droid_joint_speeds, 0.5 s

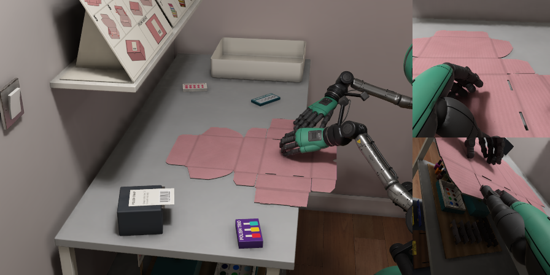R joints -15 28 38 122 85 -74 -56, 391 -349 760, 23 19 -95, 69 66 30, 29, tips 56 104 74, 27 142 98, 4 153 103, -17 143 100, -39 121 88. L joints 40 9 -56 111 1 -62 79, 487 -168 823, 14 -67 -73, -99 -2 -17, 78, tips 16 -1 124, 21 -95 125, 4 -94 125, -13 -94 122, -27 -95 107. Torso joints 161. Base. Camera 809 1493 1706, -2 -89 -45, -100 3 -2

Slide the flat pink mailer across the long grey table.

[-0.06, -0.02, 0.05, 0.03, 0.04, -0.04, -0.05, 0.71, 0.000, 0.000, 0.000, -0.001, 0.001, -0.002, 0.000, 0.009, -0.015, 0.000, 0.001, -0.005, 0.000, 0.000, 0.000, -0.05, 0.03, -0.04, 0.09, -0.08, -0.06, 0.08, 0.08, 0.000, -0.008, -0.001, 0.000, 0.000, 0.000, 0.000, 0.000, 0.000, 0.002, 0.000, -0.002, 0.000, 0.000, 0.000, 0.001, 0.000, 0.000, 0.000]
